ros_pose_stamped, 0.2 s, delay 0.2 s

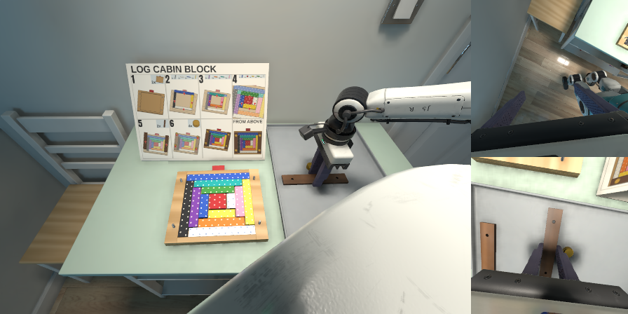R 305 -457 19, 0 0 -100, 84 -54 0, 33. L 260 402 307, 0 0 -100, 0 -100 0, 128. Base. Head -34 48. Camera 135 -44 525, 55 -38 -74, -56 -83 0
right_pose: {position: {x: 0.3047, y: -0.4571, z: 0.0186}, orientation: {x: 0.877, y: 0.481, z: 0.001, w: 0.001}}
right_gripper: {position: 0.0328}
left_pose: {position: {x: 0.2595, y: 0.4020, z: 0.3069}, orientation: {x: 1.000, y: 0.001, z: 0.001, w: 0.000}}
left_gripper: {position: 0.1280}
base: {forward: 0.0000, left: 0.0000, turn_left: 0.000}
head: {pan: -0.600, tilt: 0.837}

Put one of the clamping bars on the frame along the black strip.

right_pose: {position: {x: 0.3089, y: -0.4474, z: 0.0585}, orientation: {x: 0.896, y: 0.444, z: 0.001, w: 0.001}}
right_gripper: {position: 0.0000}
head: {pan: -0.598, tilt: 0.837}
